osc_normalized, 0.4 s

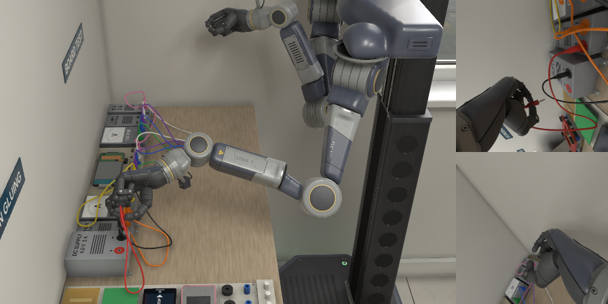R 435 -194 332, 89 19 -42, 21 -98 0, 10, tips 18 29 107, 18 65 108, 7 43 74, -10 40 66, -21 39 59. L 626 448 154, 29 87 -41, -96 28 -9, 0, tips 18 -36 106, 19 -57 107, 7 -45 63, -10 -43 56, -22 -42 51. Base. Camera 432 1468 999, -3 -83 -55, -100 3 1

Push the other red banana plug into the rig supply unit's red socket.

[0.000, 0.000, 0.000, 0.000, 0.000, 0.000, 0.79, 0.000, 0.000, 0.000, 0.000, 0.000, 0.000, 0.000, 0.000, 0.000, 0.000, 0.000, 0.000, 0.000, 0.000, 0.000, 0.075, 0.024, -0.190, 0.126, -0.043, -0.007, 1.00, 0.002, 0.014, 0.010, 0.000, -0.011, 0.008, 0.000, 0.000, 0.000, 0.000, 0.000, 0.000, 0.000, 0.000, 0.000, 0.000, 0.000, 0.000]
